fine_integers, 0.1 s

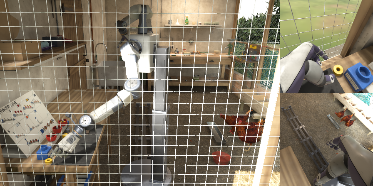R 300 -252 1350, 38 -8 -92, -61 -77 -18, 96, tips 15 -12 123, 21 106 124, 4 106 125, -13 107 122, -28 104 102. L 266 801 915, 65 9 -76, 13 -99 0, 30, tips 15 -16 124, 15 -78 125, 7 -43 74, -10 -40 66, -22 -39 60. Base. Camera -456 1618 1571, 29 -91 -31, -95 -31 1
30027,-25168,134967,-28445,10341,-6042,9600,1496,-1205,12306,2110,10564,12424,396,10633,12532,-1254,10668,12163,-2813,10437,10222,26572,80113,91526,-28974,-1877,-10723,2952,1525,-1589,12412,1542,-7782,12540,662,-4302,7373,-961,-4005,6568,-2163,-3895,5971,0,0,0

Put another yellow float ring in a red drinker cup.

30019,-25120,134974,-28451,10341,-6044,9600,1492,-1200,12307,2112,10562,12425,393,10631,12533,-1256,10666,12164,-2814,10435,10224,28273,80237,89723,-28970,-1894,-10715,2969,1521,-1600,12413,1543,-7774,12542,663,-4302,7383,-967,-4073,6552,-2135,-3896,5913,-2,8,2
